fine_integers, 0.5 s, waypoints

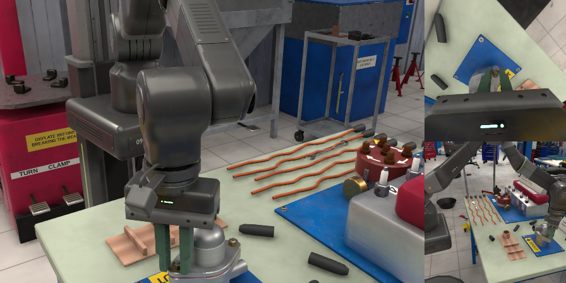R 622 -304 90, 0 0 -100, -80 -60 0, 17. Camera 1006 -579 465, -69 61 -39, 66 75 1
62245,-30409,9042,-28100,14020,7,1731

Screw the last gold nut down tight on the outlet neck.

62369,-30273,9052,-29784,9907,52,31
